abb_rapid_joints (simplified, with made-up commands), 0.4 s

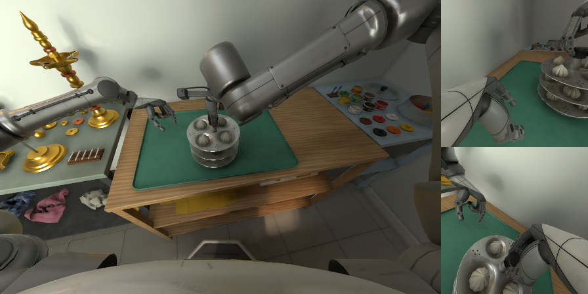R joints 112 43 -97 133 62 -73 114, 523 35 207, 0 1 -100, 99 14 0, 23, tips 15 30 134, 26 70 135, 7 70 135, -11 47 60. L joints 50 72 -48 109 107 -50 11, 604 237 107, -30 -40 -87, -81 59 0, 28, tips 14 -20 134, 16 -81 135, 7 -47 80, -11 -43 71. Torso joints 644. Camera 132 3 537, 63 1 -77, 2 -100 0
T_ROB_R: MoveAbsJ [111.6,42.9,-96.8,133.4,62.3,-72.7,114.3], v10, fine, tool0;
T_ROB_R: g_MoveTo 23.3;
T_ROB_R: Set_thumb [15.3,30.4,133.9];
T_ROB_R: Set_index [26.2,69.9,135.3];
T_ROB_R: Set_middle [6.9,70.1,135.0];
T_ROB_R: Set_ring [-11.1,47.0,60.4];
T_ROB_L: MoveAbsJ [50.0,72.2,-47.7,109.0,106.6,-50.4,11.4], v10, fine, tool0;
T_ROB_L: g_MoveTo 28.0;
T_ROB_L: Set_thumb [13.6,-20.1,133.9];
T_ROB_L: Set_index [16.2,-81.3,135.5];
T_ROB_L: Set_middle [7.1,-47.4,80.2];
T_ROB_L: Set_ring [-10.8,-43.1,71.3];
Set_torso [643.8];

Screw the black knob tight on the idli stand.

T_ROB_R: MoveAbsJ [118.0,29.5,-94.9,121.3,89.6,-93.0,150.8], v150, fine, tool0;
T_ROB_R: g_MoveTo 8.6;
T_ROB_R: Set_thumb [15.3,43.4,130.0];
T_ROB_R: Set_index [25.1,62.8,133.3];
T_ROB_R: Set_middle [6.8,64.1,133.0];
T_ROB_L: MoveAbsJ [50.1,72.1,-47.8,109.0,106.6,-50.5,11.5], v10, fine, tool0;
T_ROB_L: Set_thumb [14.0,-20.6,133.9];
T_ROB_L: Set_index [16.2,-80.8,135.5];
T_ROB_L: Set_middle [7.0,-46.6,79.6];
T_ROB_L: Set_ring [-10.9,-43.0,71.4];
Set_torso [642.8];
